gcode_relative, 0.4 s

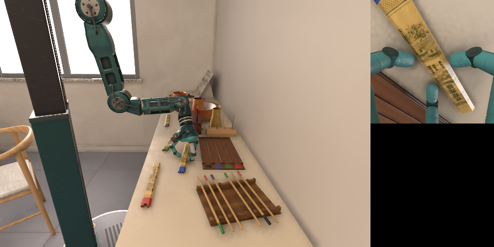R 365 -191 4, 0 0 -100, 12 99 0, 52, tips 0 -34 140, 29 17 139, -30 17 139. Base. Camera -35 -867 460, 47 81 -35, 87 -50 1

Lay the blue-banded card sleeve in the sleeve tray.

G91 G1 X0.3 Y-0.2 Z-3.5 A0.0 B0.0 C0.0 S48.3
M100 (thumb) 0.0 2.0 -3.9
M100 (index) -1.3 -0.8 -2.6
M100 (middle) 3.0 -1.0 -3.2
